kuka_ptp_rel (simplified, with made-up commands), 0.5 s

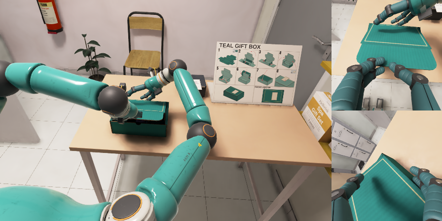R joints 101 59 -41 62 116 -86 81, 654 -151 106, 1 74 -67, 59 -54 -59, 101, tips 0 -58 145, 12 57 147, -12 64 145. L joints 151 20 -81 93 -99 94 15, 473 -155 162, 62 1 -79, 2 -100 -1, 7, tips 0 13 145, 12 -12 146, -12 -11 146. Torso joints 308. Base. Camera -64 -291 667, 75 1 -66, 4 -100 4

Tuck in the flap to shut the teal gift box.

R: PTP_REL {A1 0.46, A2 -0.15, A3 -0.28, A4 0.22, A5 -0.80, A6 -0.77, A7 -1.48}
R: GRIP(87.7)
R: SET_thumb({thumb_x 0.0, thumb_y 8.8, thumb_z 1.0})
R: SET_index({index_x 0.0, index_y -6.9, index_z 1.4})
R: SET_middle({middle_x 0.0, middle_y -3.5, middle_z 0.8})
L: PTP_REL {A1 -2.24, A2 -1.42, A3 -4.97, A4 3.60, A5 -7.81, A6 -1.91, A7 5.73}
L: GRIP(9.7)
